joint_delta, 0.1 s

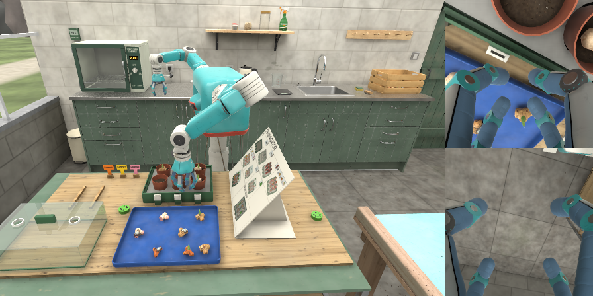R joints 72 101 -62 127 107 -88 -6, 326 -394 246, 0 -1 -100, 64 77 0, 80, tips 0 -46 123, 46 0 123, 0 47 123, -47 0 123. L joints 43 118 -74 123 -81 54 -100, 252 531 106, -1 -1 -100, -43 -90 1, 30, tips 0 22 123, 22 0 123, 0 -22 123, -22 0 123. Torso joints 536. Base. Camera 306 1380 692, -21 -87 -45, -97 22 2

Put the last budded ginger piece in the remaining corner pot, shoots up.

R500500500500500500500499t500500500i500500500m500500500r500500500 L464523450428550441407501t500501500i501500500m500500500r499500500
